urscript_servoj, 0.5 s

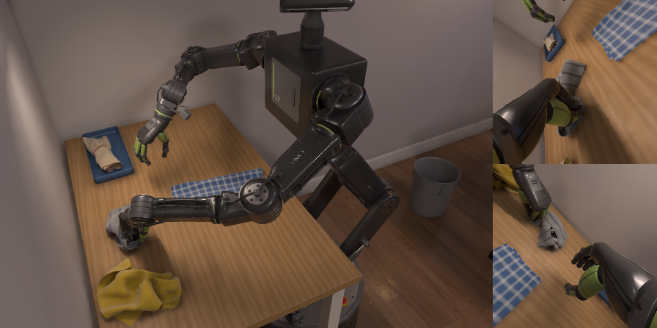R joints 60 55 -69 121 44 -73 54, 471 -185 903, 1 -1 -100, 98 19 0, 44, tips 15 18 124, 21 76 126, 4 77 125, -13 77 122, -28 79 109. L joints 63 16 -71 52 95 -56 -71, 589 30 796, 17 -3 -99, -1 100 -3, 0, tips 13 -37 125, 20 -49 125, 4 -48 126, -13 -47 122, -27 -49 110. Torso joints 412. Base. Camera 622 916 1672, -31 -73 -60, -91 42 -4
servoj([1.0480, 0.9529, -1.2008, 2.1091, 0.7598, -1.2675, 0.9498]) # right
rq_move(138) # right
set_thumb([0.015, 0.018, 0.124]) # right
set_index([0.021, 0.076, 0.126]) # right
set_middle([0.004, 0.077, 0.125]) # right
set_ring([-0.013, 0.077, 0.122]) # right
set_little([-0.028, 0.079, 0.109]) # right
servoj([1.0989, 0.2750, -1.2355, 0.9132, 1.6546, -0.9797, -1.2349]) # left
rq_move(255) # left
set_thumb([0.013, -0.037, 0.125]) # left
set_index([0.020, -0.049, 0.125]) # left
set_middle([0.004, -0.048, 0.126]) # left
set_ring([-0.013, -0.047, 0.122]) # left
set_little([-0.027, -0.049, 0.110]) # left
set_torso([0.412])
set_base([0.000, 0.000, 0.0000])

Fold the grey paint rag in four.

servoj([1.0296, 0.8073, -1.2192, 2.0491, 0.6294, -1.4162, 1.1511]) # right
rq_move(140) # right
set_index([0.021, 0.077, 0.126]) # right
servoj([1.1106, 0.3222, -1.2356, 0.9966, 1.6437, -1.0012, -1.1663]) # left
rq_move(254) # left
set_thumb([0.015, -0.048, 0.122]) # left
set_index([0.021, -0.043, 0.123]) # left
set_middle([0.005, -0.044, 0.124]) # left
set_base([0.000, 0.000, 0.0001])
